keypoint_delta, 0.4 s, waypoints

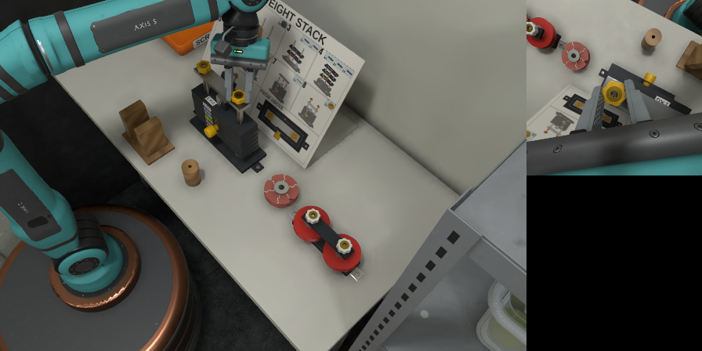R -53 780 672, -7 93 -36, -99 -1 16, 28. Camera 1001, 0 85 52, 100 0 0

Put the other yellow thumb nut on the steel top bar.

R499501501516500497486501501
